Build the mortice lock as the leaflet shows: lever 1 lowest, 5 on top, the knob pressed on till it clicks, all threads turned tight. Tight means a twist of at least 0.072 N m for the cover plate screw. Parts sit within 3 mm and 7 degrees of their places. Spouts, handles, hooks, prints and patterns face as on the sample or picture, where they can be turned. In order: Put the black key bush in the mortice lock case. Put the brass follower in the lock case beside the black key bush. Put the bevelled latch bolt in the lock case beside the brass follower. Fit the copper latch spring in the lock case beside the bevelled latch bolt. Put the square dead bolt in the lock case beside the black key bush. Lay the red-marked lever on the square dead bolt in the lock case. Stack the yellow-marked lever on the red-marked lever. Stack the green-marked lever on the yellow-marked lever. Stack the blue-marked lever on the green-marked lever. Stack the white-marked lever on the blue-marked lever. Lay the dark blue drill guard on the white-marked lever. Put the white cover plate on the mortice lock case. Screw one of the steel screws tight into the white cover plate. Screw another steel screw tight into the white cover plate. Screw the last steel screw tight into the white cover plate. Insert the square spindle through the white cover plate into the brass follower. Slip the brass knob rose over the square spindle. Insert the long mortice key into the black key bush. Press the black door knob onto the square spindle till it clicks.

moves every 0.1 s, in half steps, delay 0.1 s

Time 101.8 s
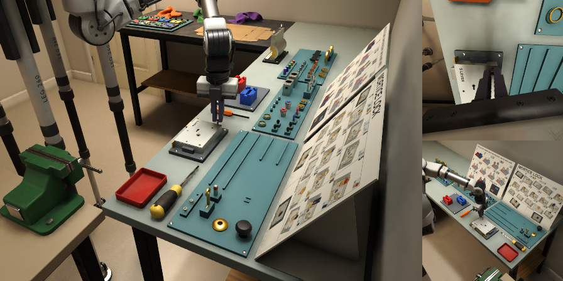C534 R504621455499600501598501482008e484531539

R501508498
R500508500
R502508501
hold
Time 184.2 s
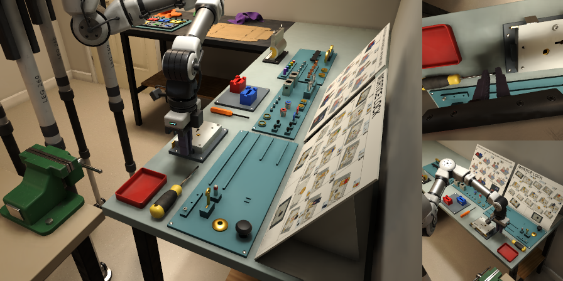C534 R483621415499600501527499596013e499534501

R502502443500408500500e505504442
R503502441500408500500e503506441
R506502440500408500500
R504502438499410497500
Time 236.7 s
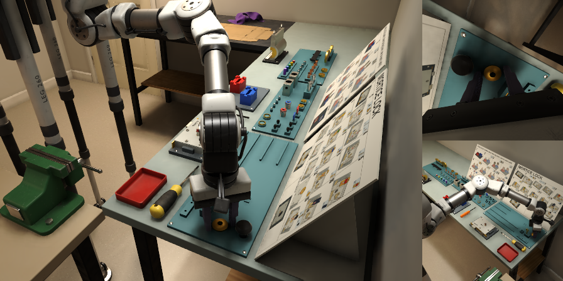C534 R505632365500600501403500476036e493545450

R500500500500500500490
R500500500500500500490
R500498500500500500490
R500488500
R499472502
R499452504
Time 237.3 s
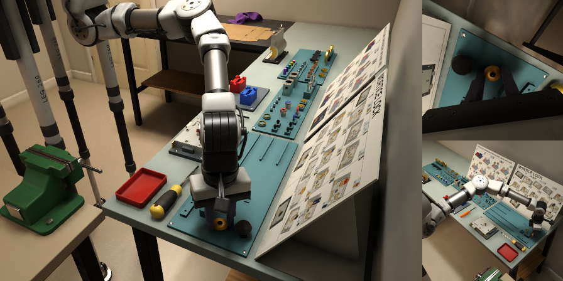C534 R505632365500600501403500476033e493545450

R498436506
R495428513
R493430523
R494450534
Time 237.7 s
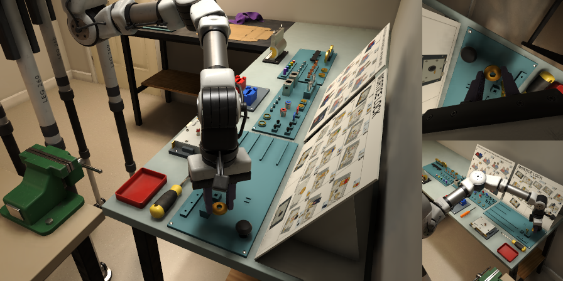C534 R504619366500600501403500475033e493538453

R492474544
R488492560
R484500575
R481506595e515484589
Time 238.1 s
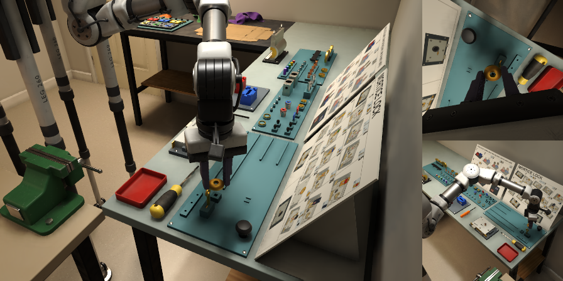C534 R502612376500600501403500475033e495531463

R477506611e517498607
R477506617e515512617
R477504617e505508615
R476506619e493496613
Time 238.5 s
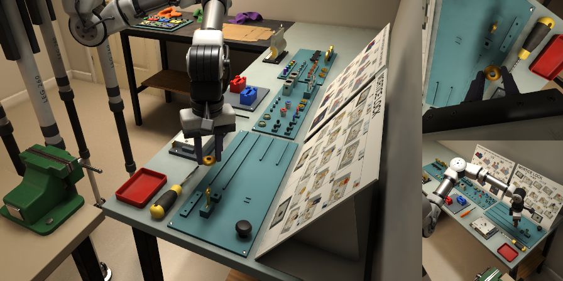C534 R498613398500600501403500475033e498529486

R476506619e489512620
R477506617e481518617
R477506611e471506611
R480506597502500501500e467498592
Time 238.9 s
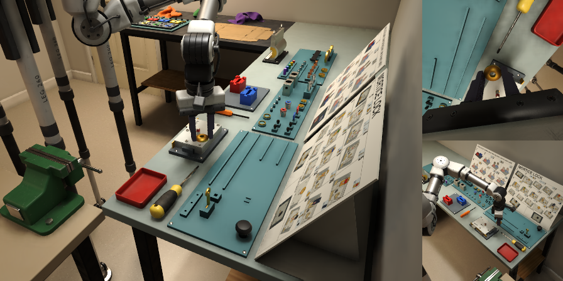C534 R493614424500600500403500475033e496531512

R485510580e469496571
R489518551
R496522528
R498516512
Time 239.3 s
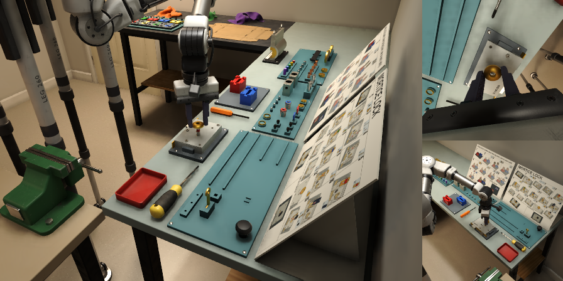C534 R490616441500600500403500475033e490530528

hold
hold
hold
R503504499
R504508500
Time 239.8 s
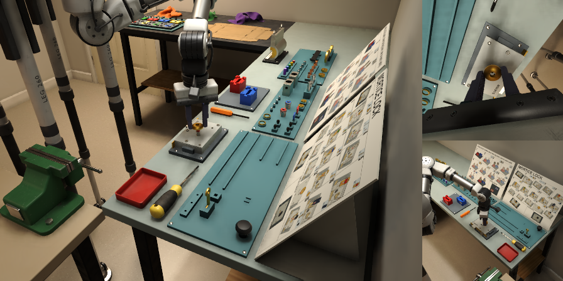C534 R490618442499600501403500475033e490531529

R502510501
R500510500
R500516500
R500520500
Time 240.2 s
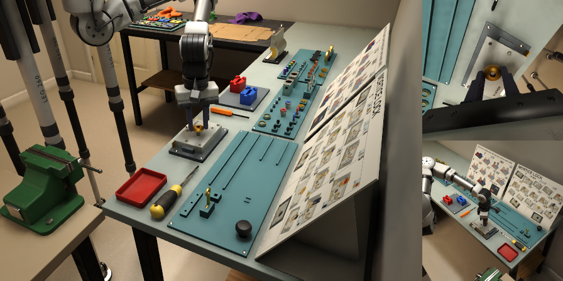C534 R490620442499600501403500475033e490532528

R500522500
R500520500
hold
hold
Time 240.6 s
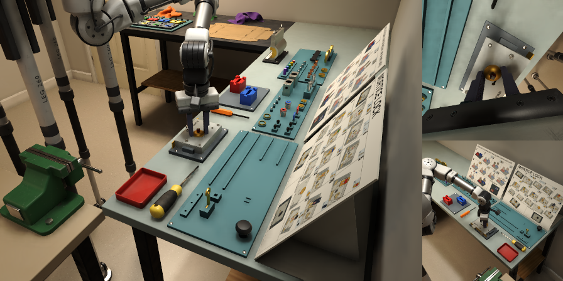C534 R490624442499600501403500475033e491535528

hold
R500500500500500500510
hold
hold
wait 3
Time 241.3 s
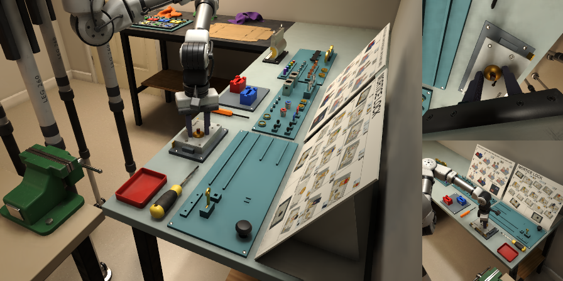C534 R490625442499600501403500475043e491535528

R500492500
R500474500
R501464498
R501464492
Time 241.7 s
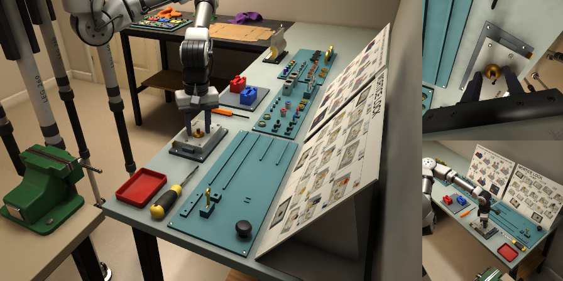C534 R490622442499600501403500475043e491533528

R503470475
R507476453500504500500
R510482429500512500500
R513486409500522500500
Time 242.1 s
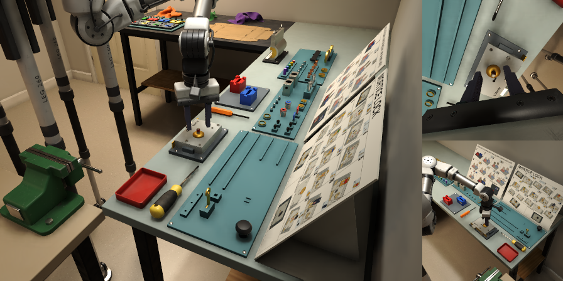C534 R491615437499600501403500476043e492531524

R514490396500532500500
R515492392500540500500
R515492392500544500500
R513492392500546500500
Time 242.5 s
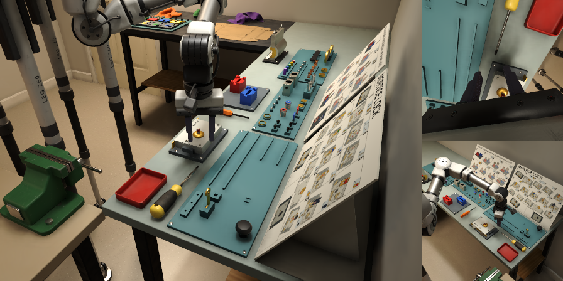C534 R494613416499600501400499499043e499533504

R514490390500544500500
R516492391498540499500
R515494399498532499500
R514498411499522497500
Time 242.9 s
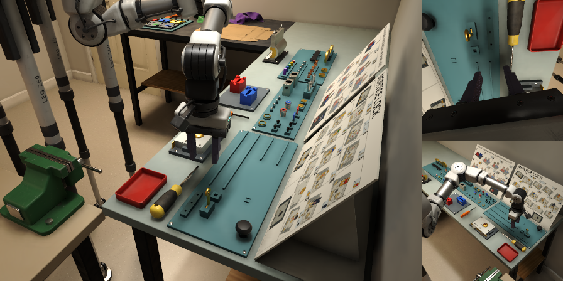C534 R496611392499600502405498531043e500537481

R512506430499512497500
R508514452
R505514474498502499500
hold
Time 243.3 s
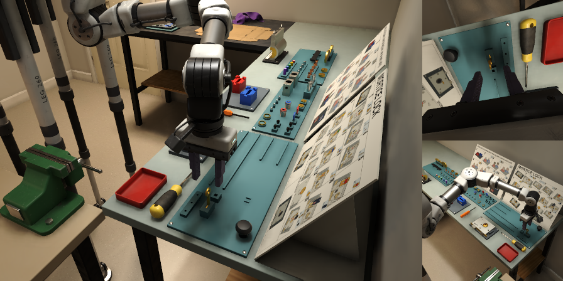C534 R498613377500600502409499541043e498541466

R500502500
hold
R500500500
R500506500500500500472
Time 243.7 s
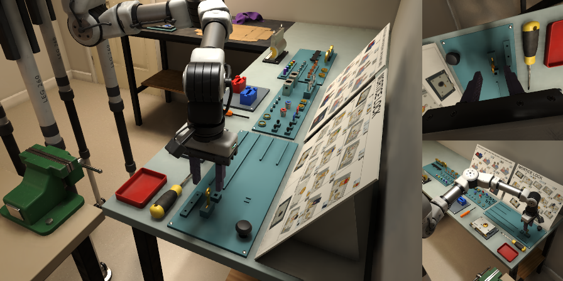C534 R498614376500600501409499542043e498542465

R498520499
R498530499
R500530500
R500520500
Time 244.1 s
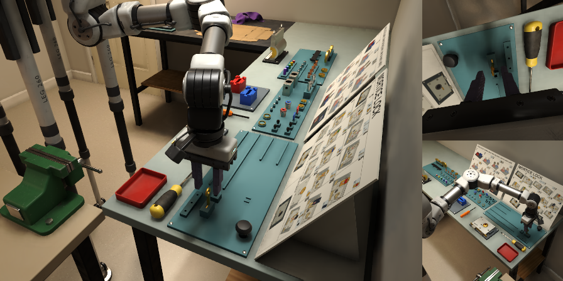C534 R498617375500600501409499542026e498543465

hold
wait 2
R500500500500500500486
hold
hold
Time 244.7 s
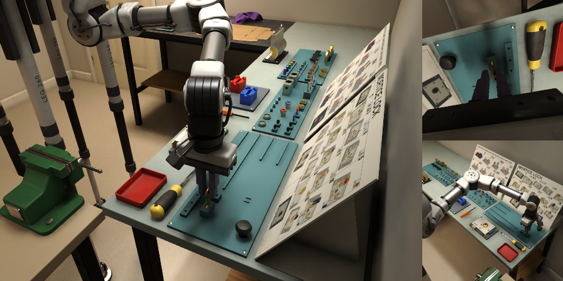C534 R498620375500600501409499542015e499545465

hold
hold
hold
R500494500
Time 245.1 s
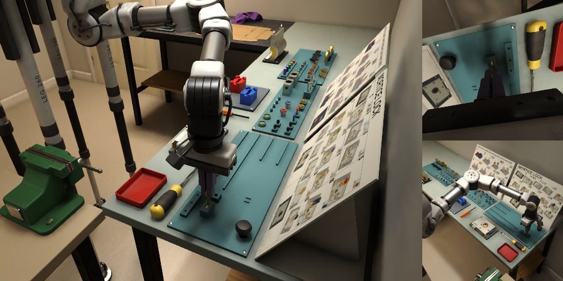C534 R498620375500600501409499542002e499545465

R500484500
R500474500
R499470502
R498470510
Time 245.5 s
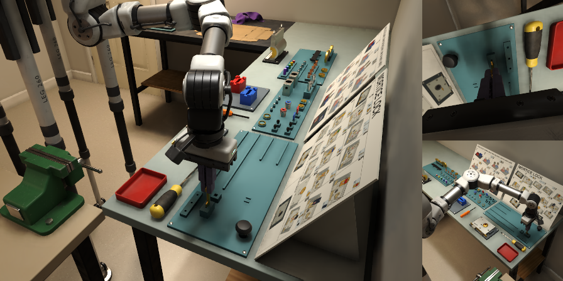C534 R498616375500600501409499542002e498543465

R496472526
R493476551
R490478577
R488478600
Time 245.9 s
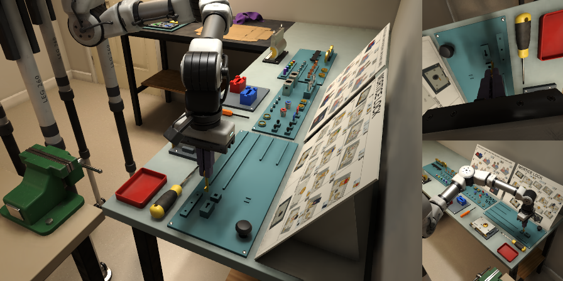C534 R497610383500600501409500542002e499539471

R484482616
R483484624
R482484626
R482482626501502503500
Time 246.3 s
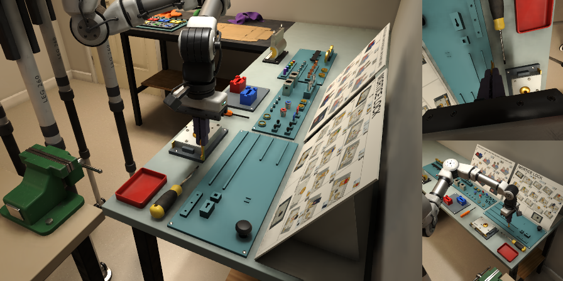C534 R494606408500600500409500542002e500534495

R482484626
R484488622
R486494617
R488506600502502501500
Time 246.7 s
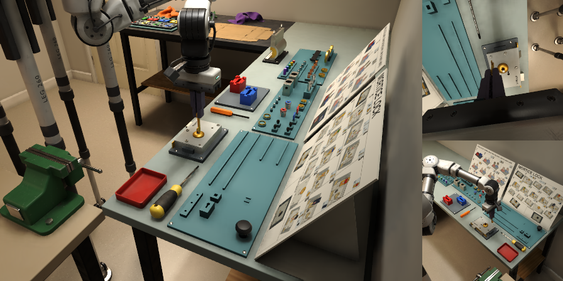C534 R491603435499600500409499542002e493530521

R490522577
R494536549
R497540525
R499530508
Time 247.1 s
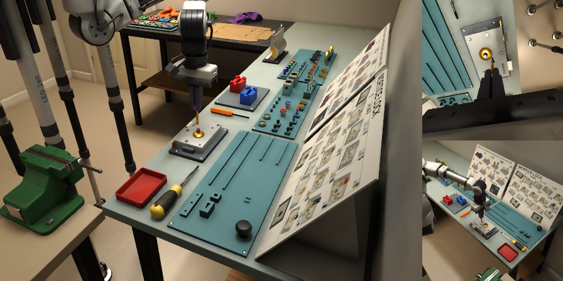C534 R489608449499600501410499543002e485532538

R499514502
hold
R500500500
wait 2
R503504499
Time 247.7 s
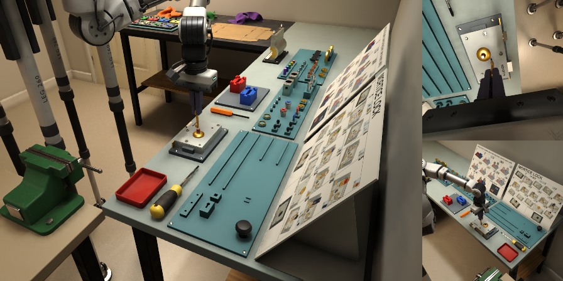C534 R489611450499600501410499543002e485533538

R503506499
R502508501
R500508500
R500508500
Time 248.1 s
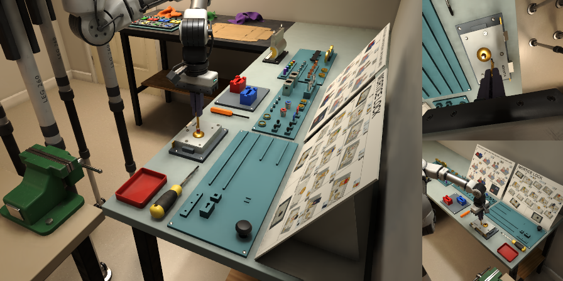C534 R490612450499600501410499543002e485534538

R500506500500498500500
R497506501500494500500
R497506501500494500500
R498506499500496500500
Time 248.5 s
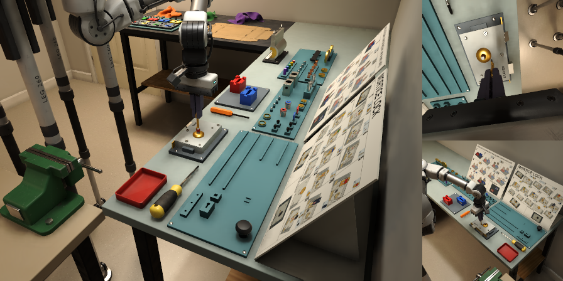C534 R489614450499600501409499541002e485534538

R500506500
R500506500
R500506500
hold
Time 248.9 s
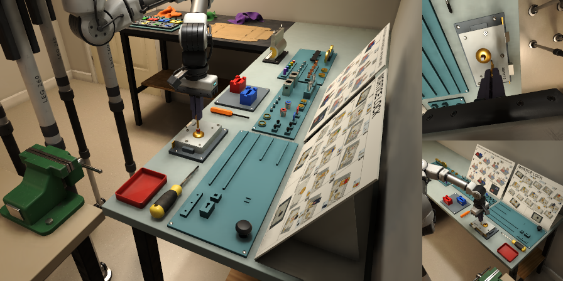C534 R489615450499600501408499540002e486535538

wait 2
R500500500500502500500
R502500501500504500500
R502502501500504500500
R500504500500504500500
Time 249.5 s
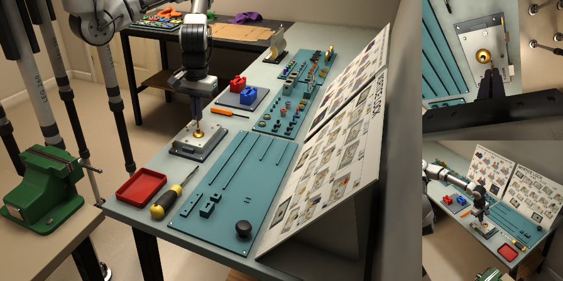C534 R489616450499600501409499541002e486535538

R500508500
R500510500
R500508500
R500506500
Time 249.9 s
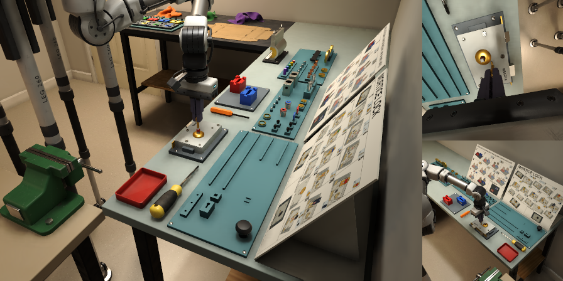C534 R489617450499600501410499543002e486536538

R500504500
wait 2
R500502500500500500540
R500502500500500500540
R500502500500500500540
R500502500500500500540
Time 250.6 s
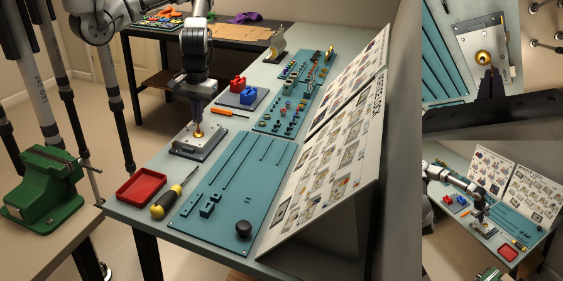C534 R489618450499600501410499543002e486536537

R500502500500500500540
R500500500500500500526
hold
hold
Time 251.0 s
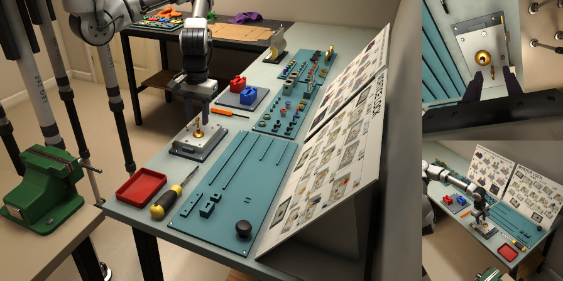C534 R489618450499600501410499543043e486537537

R500490500
R500474500
R502468494
R505472482
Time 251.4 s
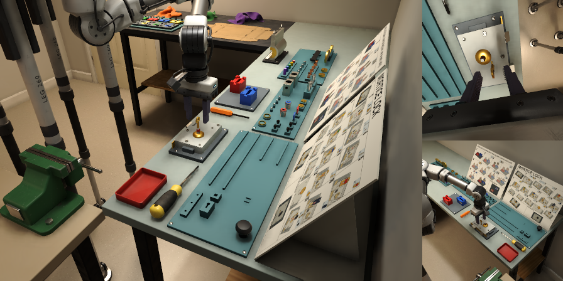C534 R489615450499600501410499543044e486535538

R513482460
R522492436
R528500410
R532506392
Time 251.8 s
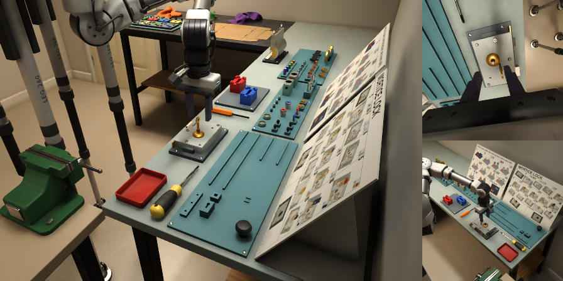C534 R492611441499600501410499543044e490534530

R537508381
R538510378
R541510376
R541510376
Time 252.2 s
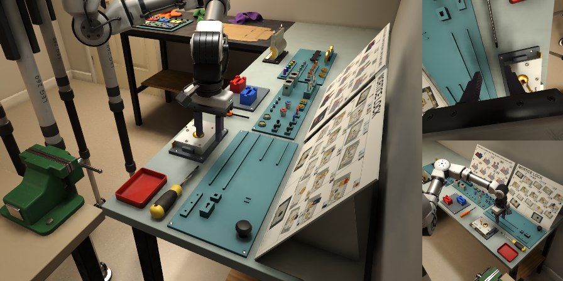C534 R499613417499600502410498543044e499537506

R541512376
R540512378
R540510378
R540510378
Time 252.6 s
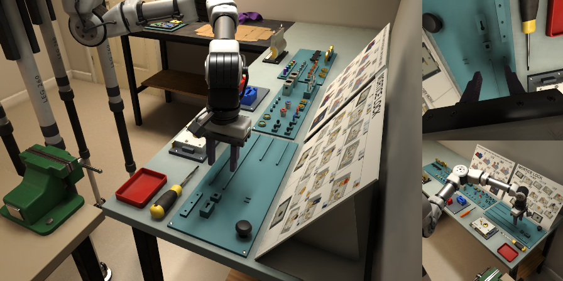C534 R507616390499600502410498543044e501542479

R537514386
R534516399
R527520423
R519522450
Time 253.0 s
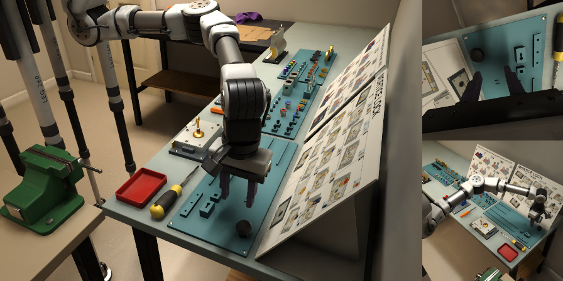C534 R514619366499600503410498543044e495549453

R512520475
R505510491
R503502499
hold
